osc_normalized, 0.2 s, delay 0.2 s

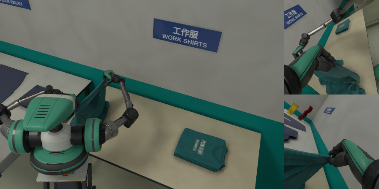R 709 -210 1119, 47 35 -81, 65 48 58, 0, tips 14 37 125, 22 52 126, 2 50 127, -13 48 122, -28 49 109. L 369 -28 1117, 2 -23 -97, -9 97 -23, 0, tips 15 -39 125, 22 -51 126, 5 -49 125, -12 -47 122, -28 -49 110. Base. Camera -918 -414 2336, 76 -5 -65, -5 -100 2

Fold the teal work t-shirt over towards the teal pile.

[-0.022, -0.043, -0.215, -0.048, 0.071, 0.024, 1.00, 0.000, 0.000, 0.000, 0.000, 0.000, 0.000, 0.000, 0.000, 0.000, 0.000, 0.000, 0.000, 0.000, 0.000, 0.000, -0.025, -0.044, -0.215, 0.040, 0.003, -0.046, 1.00, 0.000, 0.000, 0.000, 0.000, 0.000, 0.000, 0.000, 0.000, 0.000, 0.000, 0.000, 0.000, 0.000, 0.000, 0.000, 0.000, 0.000, 0.000]
